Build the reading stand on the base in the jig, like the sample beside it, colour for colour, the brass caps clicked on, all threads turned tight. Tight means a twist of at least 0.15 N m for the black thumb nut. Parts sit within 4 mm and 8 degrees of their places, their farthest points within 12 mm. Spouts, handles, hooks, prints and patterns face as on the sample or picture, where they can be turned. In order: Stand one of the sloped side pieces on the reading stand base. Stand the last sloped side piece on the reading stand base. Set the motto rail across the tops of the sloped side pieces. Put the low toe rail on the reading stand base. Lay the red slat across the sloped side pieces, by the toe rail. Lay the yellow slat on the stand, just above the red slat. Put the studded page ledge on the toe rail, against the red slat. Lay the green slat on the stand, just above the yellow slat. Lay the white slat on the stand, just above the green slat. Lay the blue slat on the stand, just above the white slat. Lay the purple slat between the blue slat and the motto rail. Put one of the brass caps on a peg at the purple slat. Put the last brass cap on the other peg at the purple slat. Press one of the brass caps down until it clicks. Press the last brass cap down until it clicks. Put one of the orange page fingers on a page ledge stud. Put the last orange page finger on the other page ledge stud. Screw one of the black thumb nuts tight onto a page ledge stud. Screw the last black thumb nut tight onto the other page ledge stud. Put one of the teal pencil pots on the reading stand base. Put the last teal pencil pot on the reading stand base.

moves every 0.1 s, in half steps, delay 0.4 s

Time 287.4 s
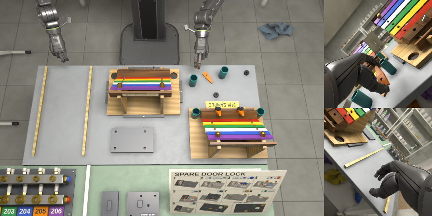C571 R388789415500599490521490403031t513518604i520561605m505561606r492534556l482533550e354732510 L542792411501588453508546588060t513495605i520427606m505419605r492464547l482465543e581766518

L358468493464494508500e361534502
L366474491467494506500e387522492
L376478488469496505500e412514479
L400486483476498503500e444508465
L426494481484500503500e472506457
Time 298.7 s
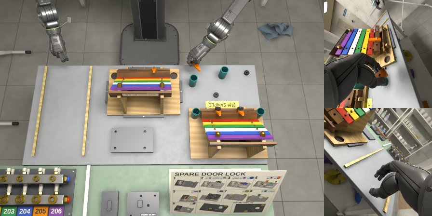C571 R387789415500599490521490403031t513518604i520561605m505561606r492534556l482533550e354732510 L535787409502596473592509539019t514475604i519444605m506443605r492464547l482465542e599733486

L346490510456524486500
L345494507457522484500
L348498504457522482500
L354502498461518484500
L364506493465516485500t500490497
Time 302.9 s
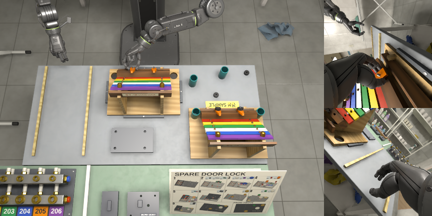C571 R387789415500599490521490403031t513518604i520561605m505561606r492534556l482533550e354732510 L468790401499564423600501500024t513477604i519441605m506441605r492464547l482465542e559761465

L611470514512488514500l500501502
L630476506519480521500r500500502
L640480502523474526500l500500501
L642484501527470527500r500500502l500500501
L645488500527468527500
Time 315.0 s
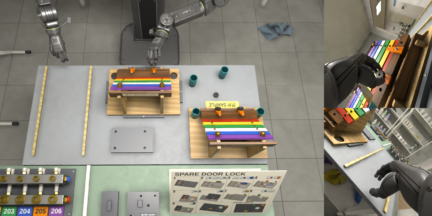C571 R387789415500599490521490403031t513518604i520561605m505561606r492534556l482533550e354732510 L492786406502564423549566556017t513475604i519446605m505445605r492464547l482465543e569770490

L504508489
L501508490
L501508492
L501504496
hold
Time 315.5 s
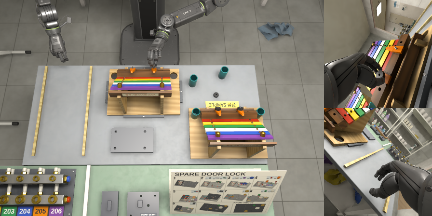C571 R387789415500599490521490403031t513518604i520561605m505561606r492534556l482533550e354732510 L493787405500563423549567555017t513475604i519446605m505445605r492464547l482465543e570770490

hold
hold
L503502499500510487500t499487496i500506499m501508497
L503502499500522473500t499489497i500505499m501507497
L503502499500542448500
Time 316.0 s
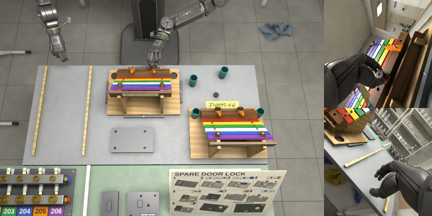C571 R387789415500599490522490403031t513518604i520561605m505561606r492534556l482533550e354732510 L493788404500563423549567555017t512475604i519446605m505445605r492464547l482465543e569770489

L503502499500560427500t500491498i499503499m500506498e568402412
L503502497500576408500t501492498m500505498
L505502497501584398500i499501500
L507500498501588391500t502491498m500504499
L507500498501590389500t503487497i500502500e493280351
L507498498502592387500t503486496i500502499m500504499
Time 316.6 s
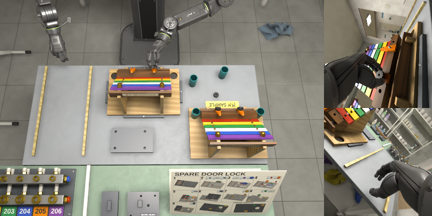C571 R387789415500599490521490403031t513518604i520561605m505561606r492534556l482533550e354732510 L492788403500563422577550540017t511476605i520447605m506445605r492464547l482465543e578758478

L509498497502592387500t502487496
L514498494501590385500t501488497i500500499m500503499e355258387
L517496493499588382500t501485496e327290418
L516494490499586382500t502481495i500504499m499503499e330348446
L513494492499588384500i500506499m499505498e353412466
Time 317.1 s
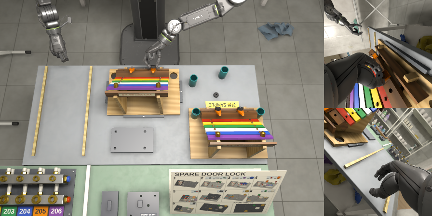C571 R388789415500599490521490403031t513518604i520561605m505561606r492534556l482533550e354732510 L491788404499562422599490490018t512478605i519447605m506447604r492464547l482465543e579728456

L508496494501590385500i499507498m500508497e388480475
L505498497505590386500t501486496i499509498m500509497e412528479
L503498499504588388500i498509497e423558480
L500498500504582394500e421560483
L498498499502568413500
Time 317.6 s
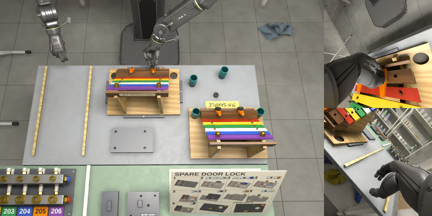C571 R387789416500599490521490403031t513518604i520561605m505561606r492534556l482533550e354732510 L493788403500562421544429445016t513474604i520446605m505445605r492464547l482465543e552692439

L498498499502552435500t500487496i499507498m500507498
L500498500500532460500
hold
hold
L502500501499502496500
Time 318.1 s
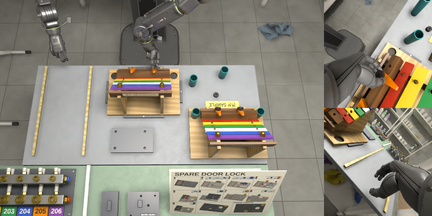C571 R387789415500599490521490403031t513518604i520561605m505561606r492534556l482533550e354732510 L493788402500563422457430443016t513475604i519446605m505445604r492464547l482465543e537699436

hold
hold
Lt500491497i499505498m500505498
L501498503499498502500t500497499i500502499m500502499
L501498503500490513500t500501500i500499500m500499500
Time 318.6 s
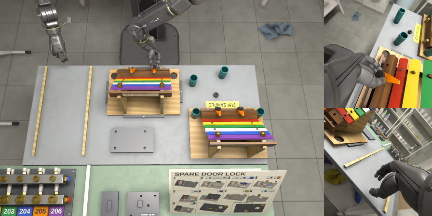C571 R387789415500599490521490403031t513518604i520561605m505561606r492534556l482533550e354732510 L493788402500563423438439451017t513475604i520446605m505445605r492464547l482465543e531700436

L503498505500478527500t500501500i500499500m500499500
L503498505500458552500t500502500i500498500m500498500
L502498507499440575500t500502500i500498500m500498500
L502498507500424594500t500506500i500494500m500495500r500501501l500501501
L502498507500416605500t500508500i500492500m500493500r500500503l500500502
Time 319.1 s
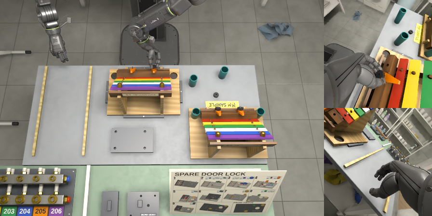C571 R387789415500599490521490403031t513518604i520561605m505561606r492534556l482533550e354732510 L493787402500563423441438449020t513476604i520445605m505443605r492464547l482465543e532700436

L503496505501410609500i500494500m500495500r500502505l500501503
L503496505500408613500r500501503l501503503
L503496505500408613500r500502503l501502504
L503498505499408615500r500501503
L503498505501408616500l500500502
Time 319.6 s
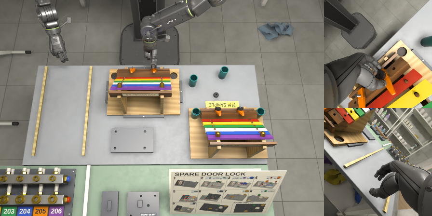C571 R387789415500599490522490403031t513518604i520561605m505561606r492534556l482533550e354732510 L493788403501563422516423438035t513484604i520436605m505436605r492465550l481465545e556706439

L503498505499408615500r500500502
L503498505499408615500l500500501
L505498504497408615500
L505498504497408615500r500500501
L508498502497406615500
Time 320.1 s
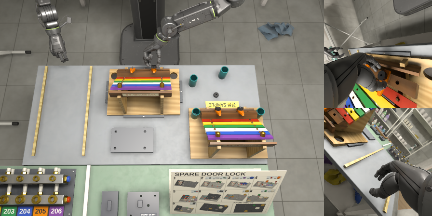C571 R387789415500599490522490403031t513518604i520561605m505561606r492534556l482533550e354732510 L492787404501564423587461469037t513485604i520436605m505436605r492467554l482467549e575721450

L510500501497404615500
L514502502498402613500e335674710
L518506502499400611500e286642707
L520512504501400609500e276596670
L518516504503400610500e306554610
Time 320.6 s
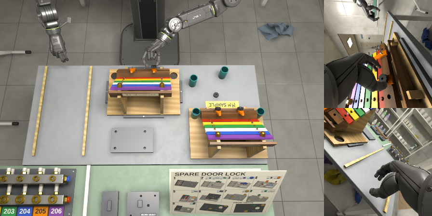C571 R388789415500599490522490403031t513518604i520561605m505561606r492534556l482533550e354732510 L490786404498564423585542533039t512487604i520436605m505436605r492467556l482467550e574764484

L513512504500402611500e356522545
L508504502497404610500e401508488
L504498501495410603500e423500459
L501496503494426584500
L501496504497444564500e443496469
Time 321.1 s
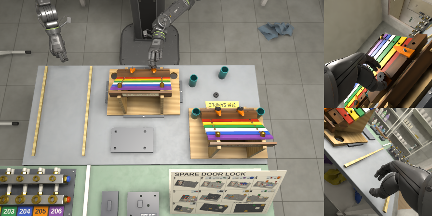C571 R387789415500599490521490403031t513518604i520561605m505561606r492534556l482533550e354732510 L492787404500565424513575565038t513486604i520436605m505436605r492467556l482467550e545783510

L501498504498464539500
hold
hold
hold
hold
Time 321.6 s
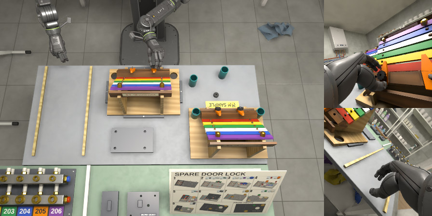C571 R387789415500599490521490403031t513518604i520561605m505561606r492534556l482533550e354732510 L493788403500564423439561550038t513486604i520436605m505436605r492467556l482467550e528783507

hold
L499500502t500495500i500505500m500505500
L500500500t500490500i500510500m500511500
Lt500496500i500501500m500501500
Lt500491498i500503499m500503499r500499498l500500499
L502498501t500498500i500503500m500504500r500499500l500500501
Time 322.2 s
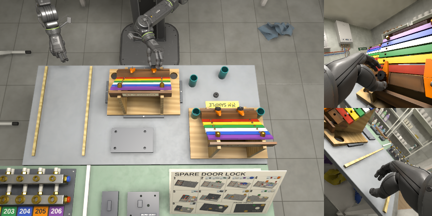C571 R387789415500599490521490403031t513518604i520561605m505561606r492534556l482533550e354732510 L493788404501564423433557546037t513486604i520436605m505436605r492467556l482467550e526783506

L502498501501502498500t500502500i500503500m500504500l500500501
L502498501501510490500i500503501m500503501r500500501
L502498501500522475500t500497500i500499500m500501500
L501498503501542450500t501489498i499502499m500503498r500500498l501500498e579500489
L499498502500562427500t501484496i499505498m500506497
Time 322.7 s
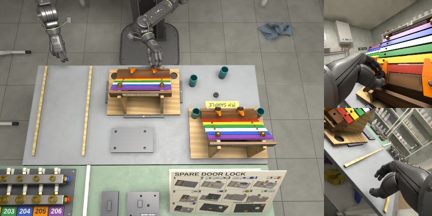C571 R387789415500599490521490403031t513518604i520561605m505561606r492534556l482533550e354732510 L493788403501564423433558546021t512478604i520443605m505444605r492466555l482467550e526783506

L499498502500578408500t501488497r500500497
L501500503502588396500t500488497m500507498l501500498
L501500504501592391500t500488496i499505498r500500498e664448439
L501500504500594389500t500486496i499507499m500508498r500500498l500500498
L501500504500596387500m500508497r500500498l500500498
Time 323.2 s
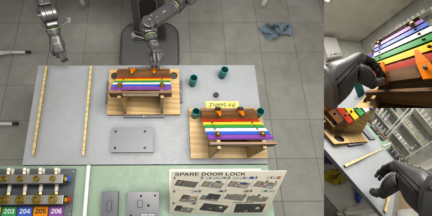C571 R387789415500599490521490403031t513518604i520561605m505561606r492534556l482533550e354732510 L493788403501564423463572559018t513475604i519445604m505445605r492466554l483467549e535783505

L501500504500596387500e639370372
L503500503500596387500t501485495i500505498r500500498l500500498
L505500504502594387500
L508500502502594387500
L508500502504594388500t501484495i499503499m500506498r500499498l500499499
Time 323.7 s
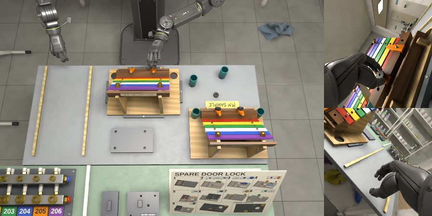C571 R388789415500599490522490403031t513518604i520561605m505561606r492534556l482533550e354732510 L492788403501564423555564554017t513476604i519446605m505446605r492466551l483467546e565773493

L508500502505594386500e472272349
L508500502505594386500e421254353
Re501500498 L510500501503594384500e380262374
L513498498501592383500m500504498r499499499l500499499e360300405
L514496496499590382500i500501500e364368434
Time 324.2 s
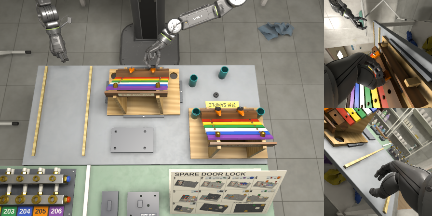C571 R388789415500599490521490403031t513518604i520561605m505561606r492534556l482533550e354732510 L491788404500563422600500500017t512477604i519447604m505447605r492465548l482467544e581742465

L511496497501592383500t501482495i500502500e382438454
L507496498503592384500t501484495i500504499m500507497l500499500e377466463
L506498502507594385500t501486496i500506499e384498470
L501498503507592387500e388518475
L499498502504586394500
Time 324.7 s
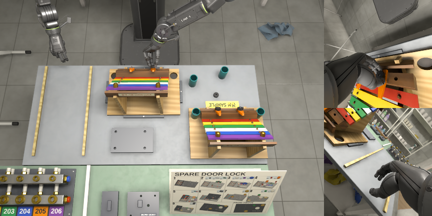C571 R387789415500599490521490403031t513518604i520561605m505561606r492534556l482533550e354732510 L492788403501562422555434449017t513475604i519446604m505446605r491464547l482465543e563703442

L499498502502570413500
L499498502500552433500e407492496
L499498502501532458500
hold
Lt500487496i499504498m499506498
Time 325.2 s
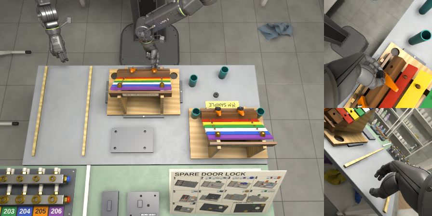C571 R387789415500599490521490403031t513518604i520561605m505561606r492534556l482533550e354731510 L493788403500564423464428441017t513476604i520447605m506446605r491464547l481465543e542701436

Lt499490497i499502499m499505499
hold
Li499503499
Lt499493498i499503499m500504498
L501498503t500498500i500501500m500501500
